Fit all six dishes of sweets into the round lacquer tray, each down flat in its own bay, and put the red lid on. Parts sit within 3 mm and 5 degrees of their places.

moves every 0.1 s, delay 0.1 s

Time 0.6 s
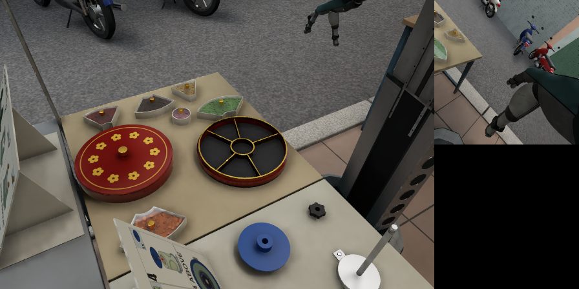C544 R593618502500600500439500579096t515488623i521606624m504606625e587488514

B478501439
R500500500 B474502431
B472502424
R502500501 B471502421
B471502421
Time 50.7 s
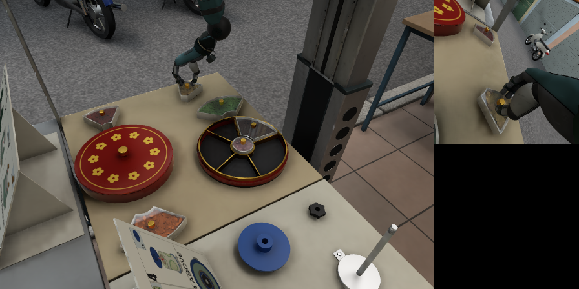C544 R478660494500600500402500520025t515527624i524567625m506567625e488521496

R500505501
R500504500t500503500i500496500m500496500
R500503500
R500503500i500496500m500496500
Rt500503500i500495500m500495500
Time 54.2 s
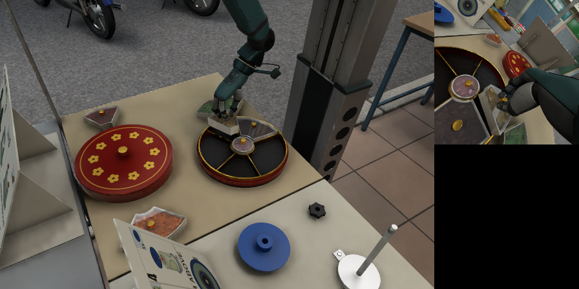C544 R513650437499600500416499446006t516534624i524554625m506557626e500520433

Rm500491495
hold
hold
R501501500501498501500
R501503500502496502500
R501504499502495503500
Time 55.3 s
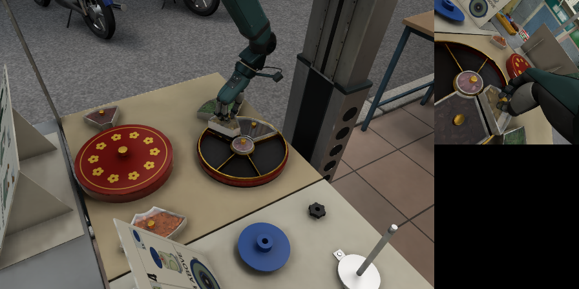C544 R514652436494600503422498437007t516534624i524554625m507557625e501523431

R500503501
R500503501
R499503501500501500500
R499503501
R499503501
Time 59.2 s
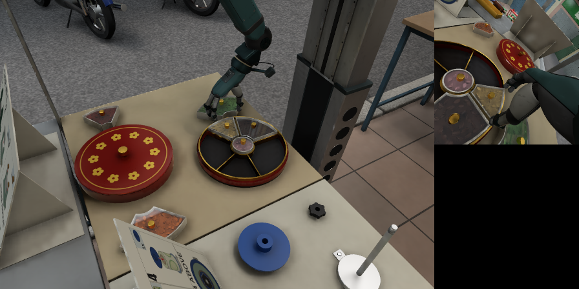C544 R512652444508600497407506464070t515504624i524589626m506588625e496521440

R492496534493536486500
R492496535493536487500
R492496536493536488500
R493496535494536489500
R494497534494535489500
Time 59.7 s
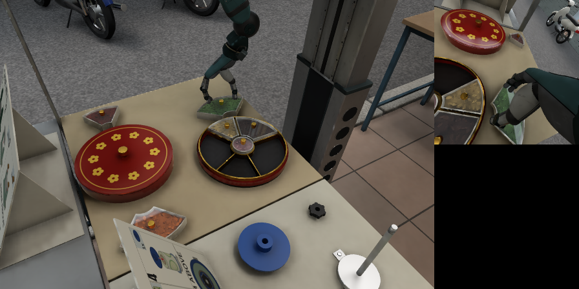C544 R509650460522594473407528524069t515504624i524589626m506589625e488514462

R494499532494533490500
R495502530495530492500
R496507525496523494500
R498512516498514496500
R499513508499506498500
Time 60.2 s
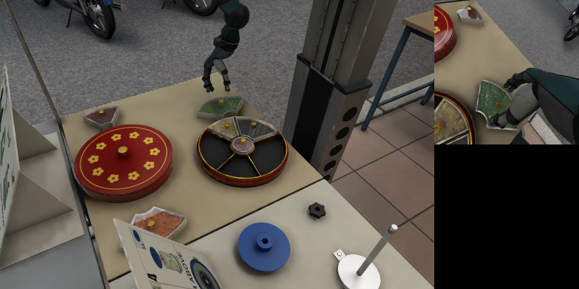C544 R506651473516588455435544562069t515504624i524589626m506589625e486511481

R500508503
R500503502
R500500502500500500500
R500500501
hold
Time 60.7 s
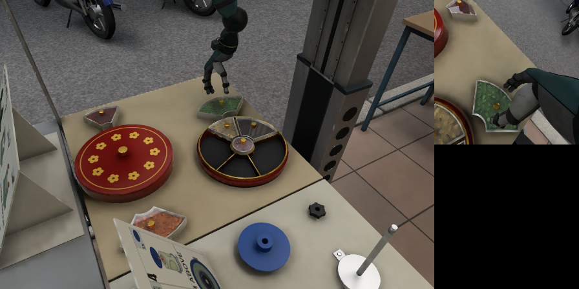C544 R506654474516587454438545564069t515504624i524589626m506589625e486514484

hold
R500501500
R500503500
R500505500
R500506500
R500506500
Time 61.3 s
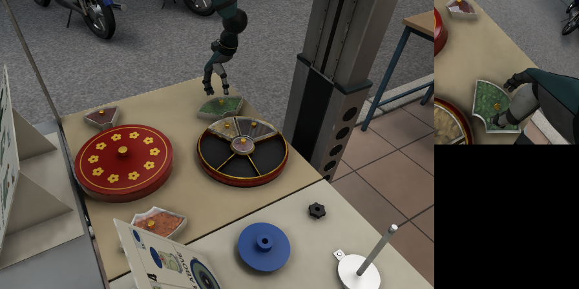C544 R506655474516587454438545564069t515504624i524589626m506589625e486515484

R500506500
R500506500
R500506501
R500505501
R500505500
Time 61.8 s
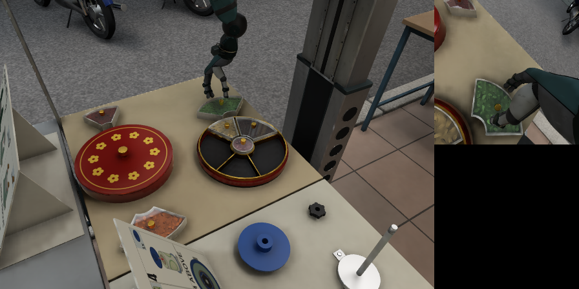C544 R506659474516587454438545564069t515504624i524589626m506589625e487518484

R500505500
R500506500
R500506500
R500505500
R500505500
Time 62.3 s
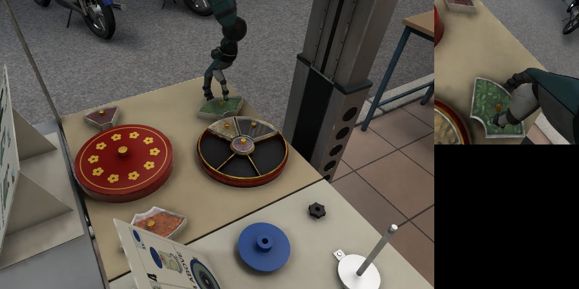C544 R506662474516587454438545564069t515504624i524589626m506589625e487521484

R500505501
R500506501
R500506500
R500505500t500506500i500496500m500495500
R500504500
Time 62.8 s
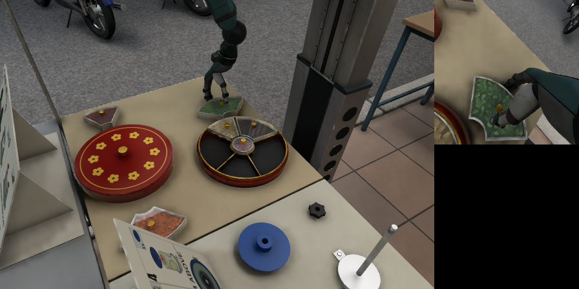C544 R506664474516587454438545564069t515504624i524589626m506589625e487523484

R500503500t500506500i500496500m500495500
Rt500505500i499500500m500495500
Rt500505500i500501500m500495500
R500500500t500502500i500499500m500499500
Rt500506500i500497500m500498499
Rt500507500i500496500m500497499
Ri500496500
Rt500507500m500496500
hold
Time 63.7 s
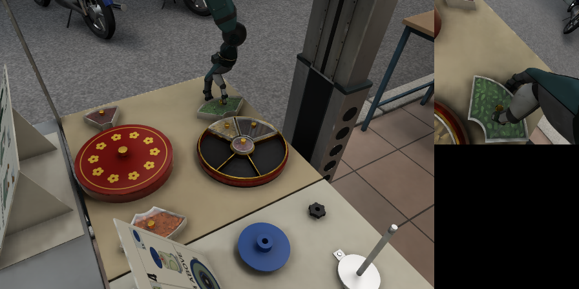C544 R506665474516587454438545564058t515511625i524585626m506583625e487525484

R498500500501497500500
R493500500502491498500
R487500500504484497500
R481500500505477496500
R477500500506471496500
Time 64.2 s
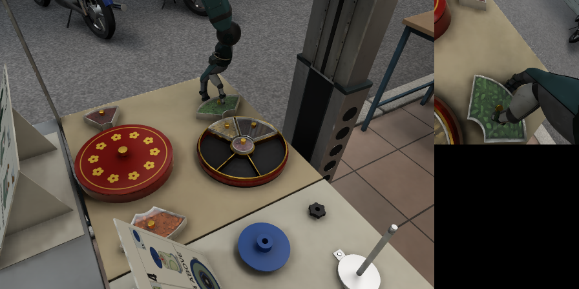C544 R503665475525588460429545555057t515511625i524584626m506582625e487523484

R475500500506468496500
R476500500506468497500
R478500500505470498500
R482500499504474499500
R487500499503481500500
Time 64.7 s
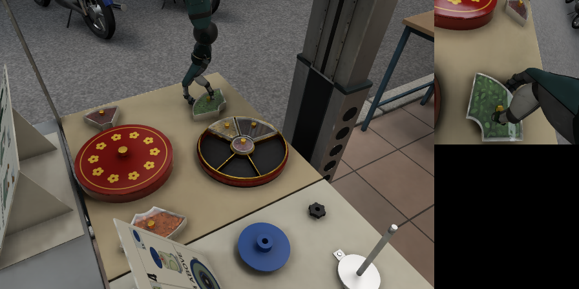C544 R492665476544589489412545516057t515511625i524584625m506582625e486518482

R492500500502488500500t500504500i500498500m500499500
Rt500501500i500499500m500500499
Rt500498500i500502500m500502500
Rt500496500i500504500m500504500
Rt500496500i500505500m500505500
Ri500503500
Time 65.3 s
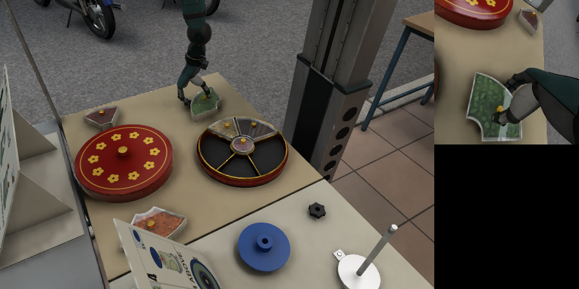C544 R489665476544590498411545504061t515508625i524586626m506583625e486517480

Ri500501500m500503500
Ri500499500m500502500
R500495500
R500483500
R501474500499505499500t500493500i500506500m500507500
R502471502497516497500
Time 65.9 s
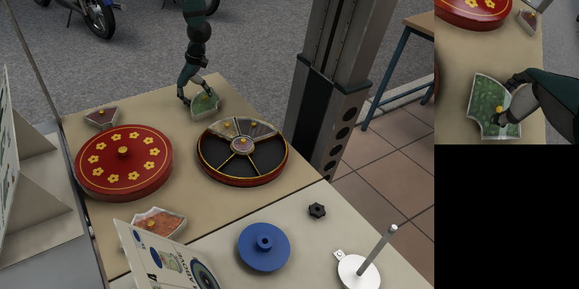C544 R489663476545589498411545504067t515506625i524588626m506588625e486515480

R504476504496527495500
R504486505495534494500
R506495505496538493500
R507500505496539492500
R507501504497539492500
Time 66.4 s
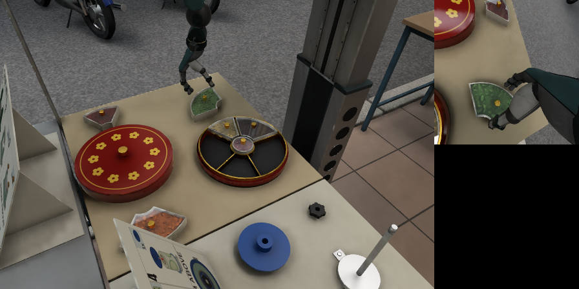C544 R491653477544585470425553540081t515499625i524594626m506595625e487505484

R507501504498540492500
R507500504499540493500
R508500503500540493500
R509501503501540492500
R509501502502539491500
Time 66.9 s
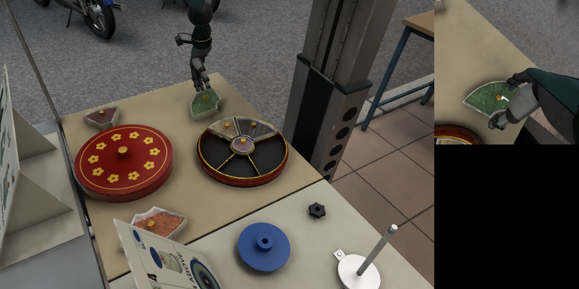C544 R494653478523579443476561575081t515499625i524594626m506595625e487505488

R509500501503539491500
R508500500505539491500
R508500500506539491500
R508500499508539491500
R508500499509538491500
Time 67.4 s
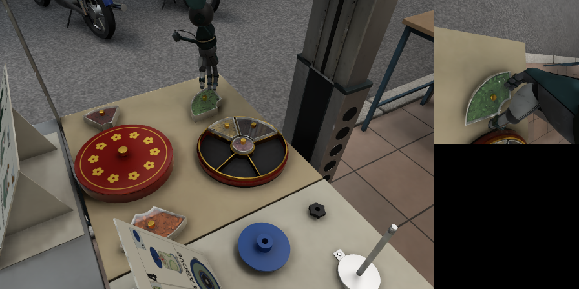C544 R497653479493582442540555573081t515499625i524594626m506595625e487506487

R508500499510536491500
R507501499509530493500
R505502499507522495500
R502503499505513496500
R501502500502506498500
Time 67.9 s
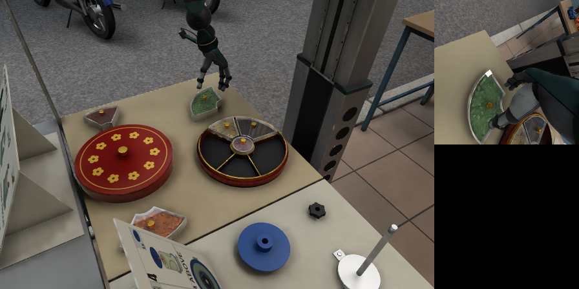C544 R501654479477591465581538545081t515499625i524594626m506595625e486506482

R500501500
hold
hold
R500501500
R500504500500499500500
R500505500499498500500
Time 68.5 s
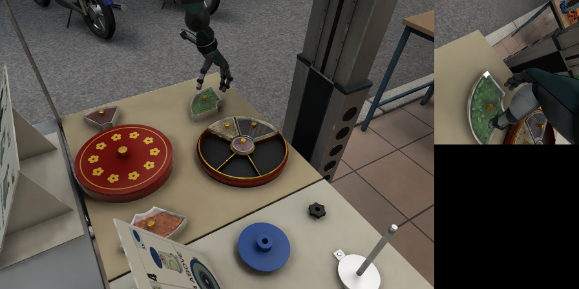C544 R501655479477592468584536542081t515499625i524594626m506595625e486507481

R500506500
R500506500499499500500
R500506500500499500500
R500505500
R500505500
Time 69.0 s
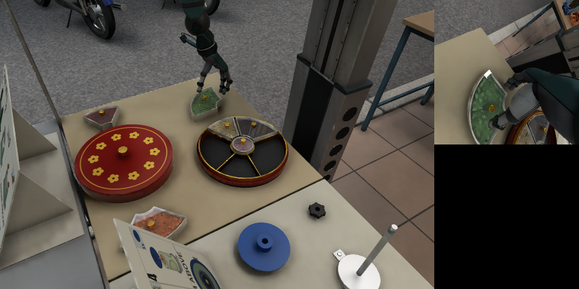C544 R501658479478592466583536543081t515499625i524594626m506595625e486510482

R500505500500500500500
R500506500
R500506500
R501505500
R500505500
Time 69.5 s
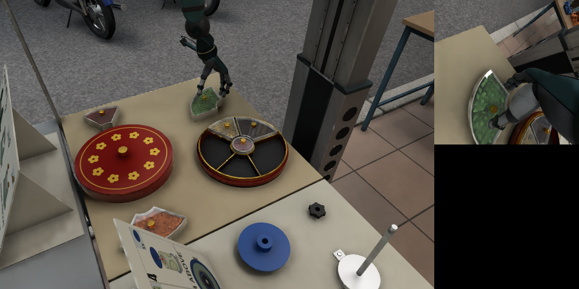C544 R501660479478592466583536543081t515499625i524594626m506595625e486513482

R500505500
R500506500
R500506500
R500505500
R500505500
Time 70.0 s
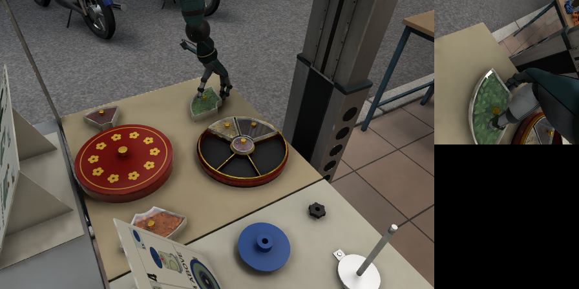C544 R501663479478592466583536543081t515499625i524594626m506595625e486516482

R500505500t501503500i500496500m500495500
R500505500
Rt500503500i500496500m500495500
Rt500503500i500495500m500495500
Rt500503500i499500500m500495500
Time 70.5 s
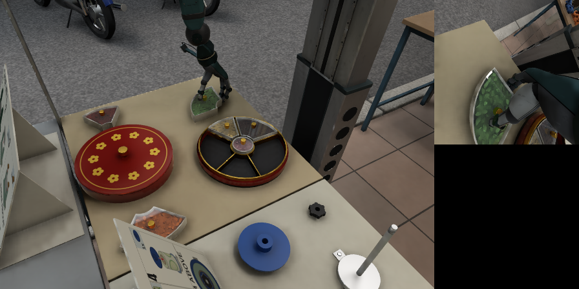C544 R501666479478592466583536543074t515501625i524591625m506590625e486518482

Rt500503500i500501500m500495500
Rt500499500i500499500m501500500
R500500500t500503500i500497500m500498500
Rt500506500i500495500m500497500
hold
Rt500507500i500496500m500496499
R500500501499497501500i499495500m500495499
R499499503497492502500
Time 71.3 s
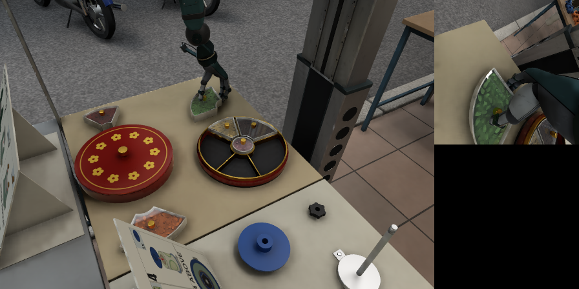C544 R501666479478592466583536543069t515504625i524589625m506587625e486518481

R498498505494484504500m500496500
R497497508492477507500
R497497510491472510500
R496497510493470513500
R494496509495469515500
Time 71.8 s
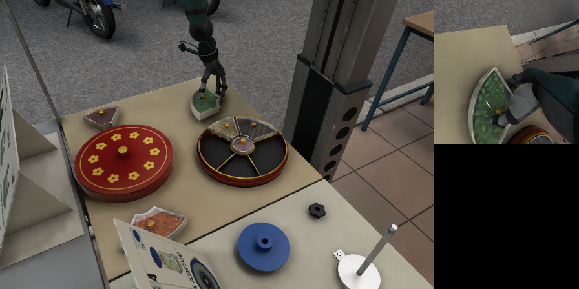C544 R500665481483585450562548561069t516504624i523589625m506586625e487517488

R491497508498469517500
R489498506500470517500
R489499503503470517500
R488501500504469516500
R489502497506469515500t499507500i501498500
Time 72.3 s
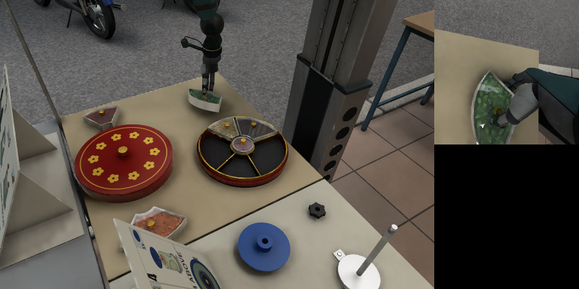C544 R495663484491580441507560580068t515504624i523587625m506586625e488517495

R490502495507468513500
R491502492508468511500
R491503491508468509500
R493503490508470507500
R494503490508474506500
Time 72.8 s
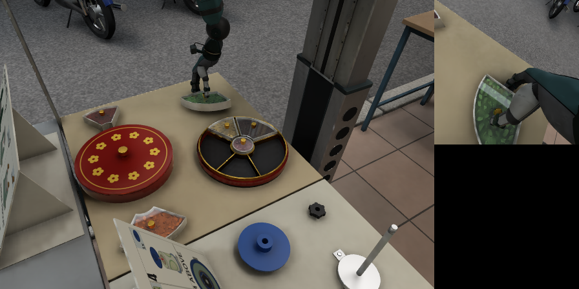C544 R491664483505586450450546574068t515504624i524587625m506586625e488520493

R496503491506481504500
R498503493503489502500t500504500i500499500m500498500
R499502495501495500500t500501500i500499500m500499500
Rt500498500i500502500m500502500
Rt500497500i500504500m500504500
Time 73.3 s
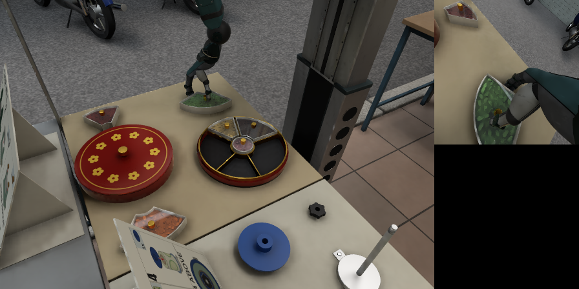C544 R490666481513591461427535559069t515502624i524587625m506586625e487522490

Rt500496500i500505500m500505500
Ri500504500
Rt501500500i500504500m500504500
Rt500501500i500502500
R500494500t500502500
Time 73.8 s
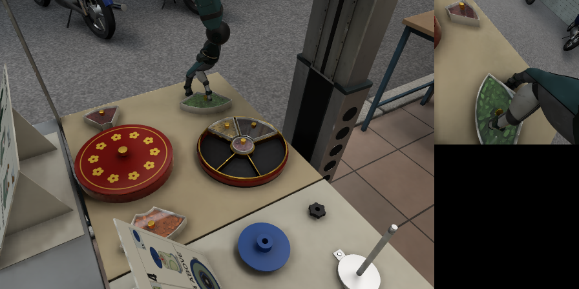C544 R490666480513591461428536559079t515498624i524593625m506593625e487522489

R500484500
R501476499502495502500t500512500i500489500m500489500
R504474496506485506500t500514500i500487500m500488500
R506481492510476509500t500513500i500488500m500488500
R508492490513471512500t500512500i500488500m500488500
